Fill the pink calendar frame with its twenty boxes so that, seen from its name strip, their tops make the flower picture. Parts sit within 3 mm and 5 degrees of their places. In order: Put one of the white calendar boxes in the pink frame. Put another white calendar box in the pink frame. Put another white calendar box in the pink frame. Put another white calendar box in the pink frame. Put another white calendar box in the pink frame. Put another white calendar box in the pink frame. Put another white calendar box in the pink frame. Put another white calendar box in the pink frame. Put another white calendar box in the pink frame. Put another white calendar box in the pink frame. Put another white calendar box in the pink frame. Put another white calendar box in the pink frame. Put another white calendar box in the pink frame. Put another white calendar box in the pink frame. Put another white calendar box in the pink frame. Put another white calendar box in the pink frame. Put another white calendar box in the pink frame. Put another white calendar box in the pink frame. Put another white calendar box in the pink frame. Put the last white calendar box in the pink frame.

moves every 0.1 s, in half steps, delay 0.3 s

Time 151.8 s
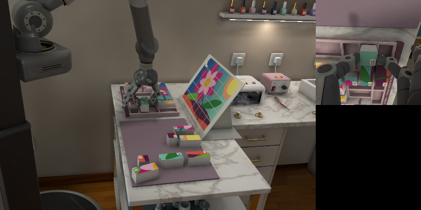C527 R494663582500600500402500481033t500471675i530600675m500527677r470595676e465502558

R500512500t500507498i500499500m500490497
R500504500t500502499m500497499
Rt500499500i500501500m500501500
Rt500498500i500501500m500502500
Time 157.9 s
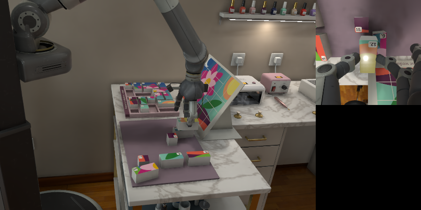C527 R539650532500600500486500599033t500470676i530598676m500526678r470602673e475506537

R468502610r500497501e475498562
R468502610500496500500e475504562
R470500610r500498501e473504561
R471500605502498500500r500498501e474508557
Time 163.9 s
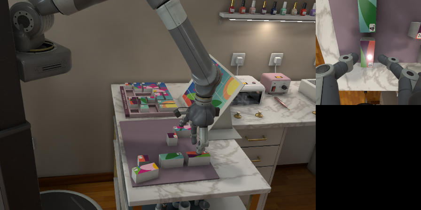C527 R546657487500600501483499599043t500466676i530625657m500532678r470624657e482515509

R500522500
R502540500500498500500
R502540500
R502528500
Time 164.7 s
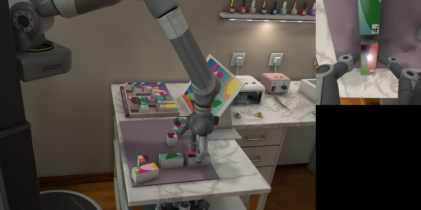C527 R546666487500600500482500598043t500466676i530625657m500532678r470624657e485522508

Rt500501500m500499500
Rt500502499i500497502m500495498r500498502
Rt500506498i500493506m500489496r500493506
Rt500509497i500493506m500486495
Ri500492506m500487496r500492506
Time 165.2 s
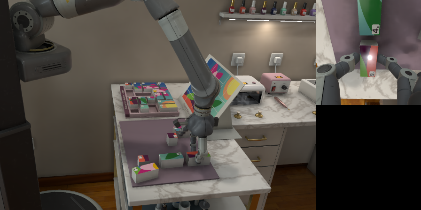C527 R546667487500600500482500598036t500469676i530625657m500529678r470624657e485522508

R500496500t500509498i500492506m500487497r500492506
R500482500i500492506r500492506e496488513
R500462500i500492505r500492505e490474514
R500446502i500492505r500492505e485462508
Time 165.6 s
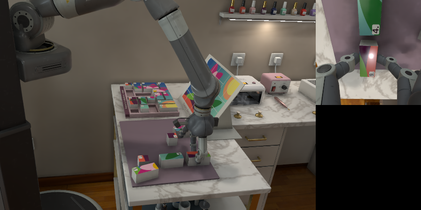C527 R546667487500600500482500598033t500470675i530616664m500527677r470616664e485522508

R498440502i500492505r500492505e483458507
R494452511500496500500i500492505r500492505
R486468526500492502500i500492505r500492505
R475482550498484502500
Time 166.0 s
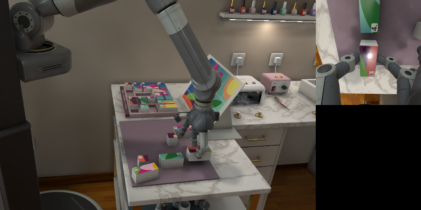C527 R546658487500600500482500598033t500471675i530607670m500527678r470607670e482515510

R463490574498476500500
R450496599500470500500
R440498612500466502500r500501499
R437500619500462502500
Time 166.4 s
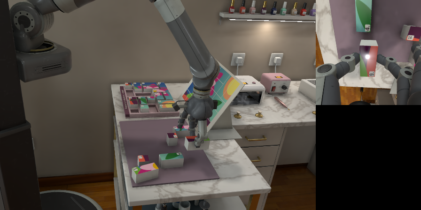C527 R542651495500600500473500596033t500471675i530599675m500527678r470599675e478507515

R439500620500462500500
R439500618500462500500r500498500e475476562
R439500618500464502500
R437502621500464502500r500496501
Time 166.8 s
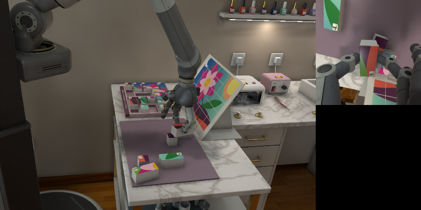C527 R529651520500600500448500585033t500471675i530598675m500527678r470599675e473499526

R439502618500462502500
R439500616500462502500
R439500618502464500500
R439500618502464500500e466496568
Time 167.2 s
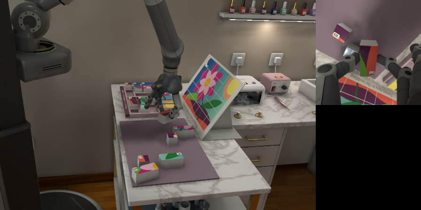C527 R515651547500600500426500567033t500471675i530598675m500527678r470595676e467496540

R439500620500462500500e462500572
R437500619500462500500e464502566
R439500618500462500500
R439500616500464500500
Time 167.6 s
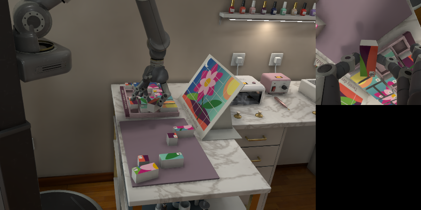C527 R502652573500600500410500543033t500471675i530598675m500527678r470594676e460495555

R439500618502464500500
R439502618502462502500
R441502616500462500500
R447504603500468500500e466520554
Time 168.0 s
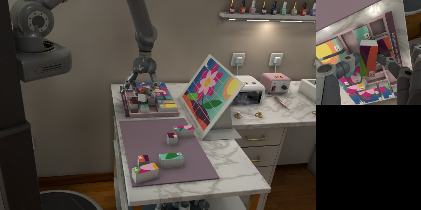C527 R488652599500600500401500516033t500471675i530598675m500527678r470594676e452496569

R456506584502474500500
R472512557502482500500
R485518533500490500500
R491528520492496499500
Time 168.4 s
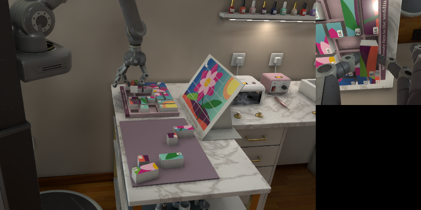C527 R476653623500600500401500489033t500471675i530598675m500527678r470594676e445501580

R496534511485498496500
R499522504490500498500
R500506500496500499500
hold
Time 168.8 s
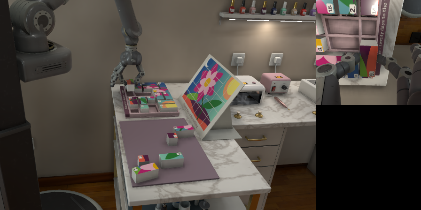C527 R472658630501600495402500482033t500471675i530598675m500527678r470594676e442508587

hold
hold
hold
R500508500502500502500
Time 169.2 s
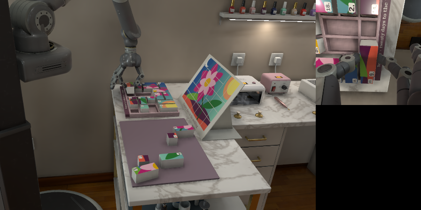C527 R472659630502600492402500482033t500471675i530598675m500527678r470594676e442509589

R500518500502502502500
R502518502
R501512504502500502500
R500514498510500502500
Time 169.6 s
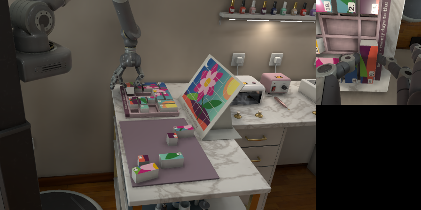C527 R472662630501600493402500482033t500471675i530598675m500527678r470594676e443510589

R503518491517500504500
R503516491512500502500
R501512496t500506498m500490497
Rt500502499m500497499
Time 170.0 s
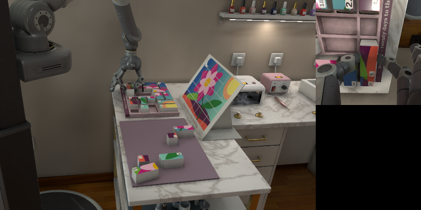C527 R472665631500600497402499482033t500471675i530598675m500527678r470594676e447511586

Rt500499500m500501500
Rt500498500m500502500
Rt500497500m500503500
Rt500497500
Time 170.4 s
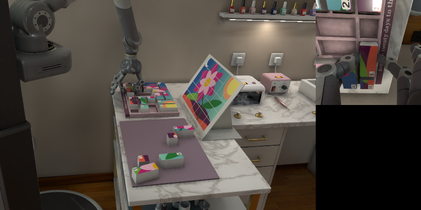C527 R472667630499600501402499482034t500470675i530598675m500527678r470594676e448512586

Ri500502499m500502500r500502499
Ri500513492r500514493
Ri500516490m500501500r500520489
Ri500516490m500501500
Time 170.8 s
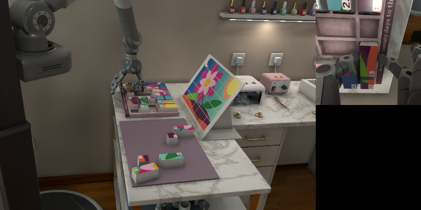C527 R473667630499600501402499482040t500467676i530598675m500530678r470594676e448512586

Ri500515489r500517488
Ri500511491
Rr500509493
R500496500i500505496r500505496
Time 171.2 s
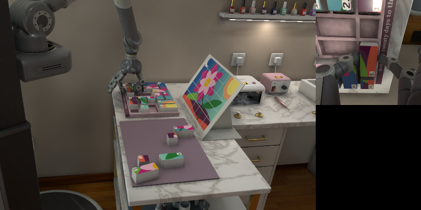C527 R473667630499600501402499482042t500466676i530615665m500531678r470613666e448512586

R500474500
R500452498i500505496
R500444486502508500500
R504452471500516500500
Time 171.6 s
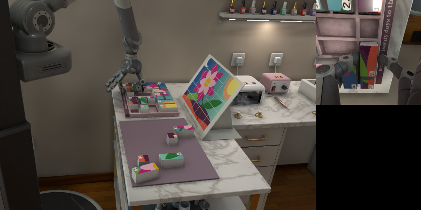C527 R473666630499600501402499482042t500466676i530621660m500532678r470624658e448510585

R508468446498530500500i500501499
R512484421500546500500i500502498e490466475
R517494396500562500500e497468470
R520498380498572500500
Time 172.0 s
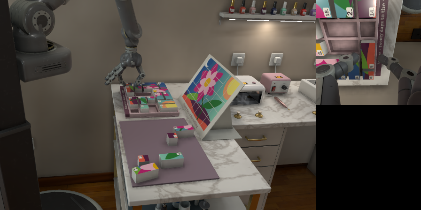C527 R473655626500600502400500491042t500466676i530623659m500532678r470625657e446500579

R521500371498574500500
R521500371498574500500i500503497
R519500372500574500500
R519500372500574502500
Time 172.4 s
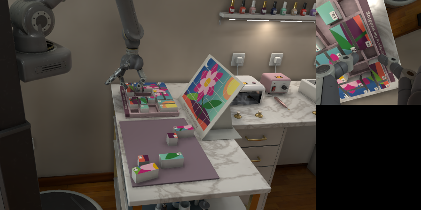C527 R477653602501600501408500539042t500466676i530623659m500532678r470625657e447494571

R521500371498574502500
R521500371498574500500
R521500373498574500500
R519500374500574502500
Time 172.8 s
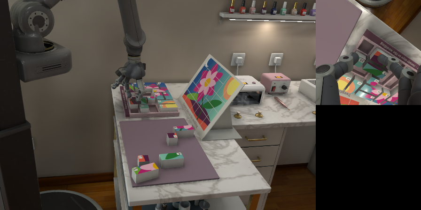C527 R481653573501600501445499583042t500466676i530623659m500532678r470625657e454490558

R519500372500574500500
R521500371498574500500e522500432
R521500373498574502500e521502436
R519500374500574500500e518504435
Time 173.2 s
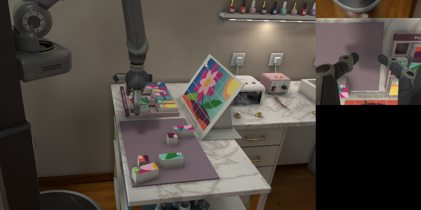C527 R486653545501600501500499600042t500466676i530622659m500532678r470625657e461489540

R521500369500574500500e516506435
R519500372500574500500
R519500374500574500500
R522500375500572500500
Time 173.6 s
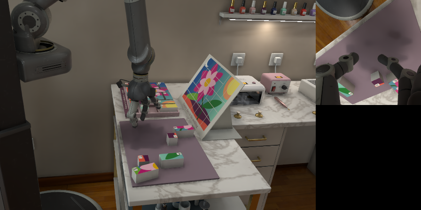C527 R491653513500600500561500580042t500466676i530622659m500532678r470625657e465490525

R517504388500564500500
R515508409498552500500
R509516438498536500500
R505520465500520500500
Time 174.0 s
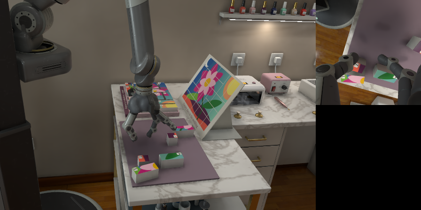C527 R495654489500600501591500541042t500466676i530622659m500532678r470625657e469493513

R502514484500508500500
hold
R500500502
hold
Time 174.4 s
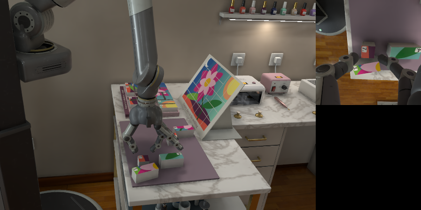C527 R497657476499600501598500518042t500466676i530622659m500532678r470625657e472498509

R500504500
R498518502e510512499
R499532504500498500500
R501534504
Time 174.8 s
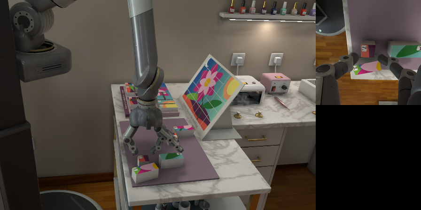C527 R497657476500600500598500518042t500466676i530622659m500532678r470625657e472499509

R500528500
R500518500
R498510502t500504500i500502498m500496500
Rm500495500
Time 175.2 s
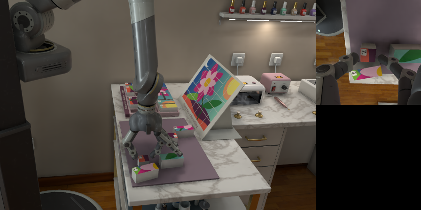C527 R497664477499600500598501519042t500466676i530622659m500532678r470625657e475504507

R500500498t500504500
Rt500501500m500499500
Rt500503499i500502498m500494498r500498502
Rt500507498i500498502m500489496r500493506
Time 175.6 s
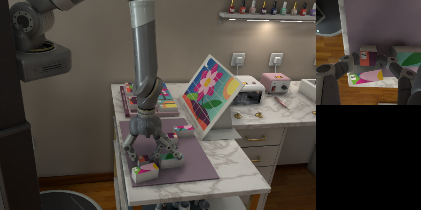C527 R496666477500600500598500519036t500469676i530622660m500529678r470625657e476504506

Rt500509498i500494505m500486496
Ri500492506r500492506
R500498500t500509498i500491506m500487497r500492506
R500482502i500493505r500492506
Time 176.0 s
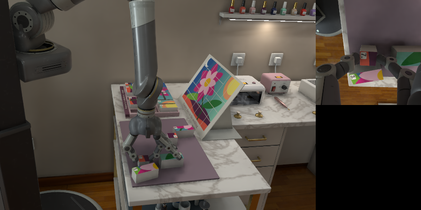C527 R497666477500600500598500519034t500470675i530620661m500527677r470621660e476504506

R500462502i500492505r500492505
R500446500i500492505m500486496r500492505
R498442502r500492505
R498454512500500500500i500494503r500492505
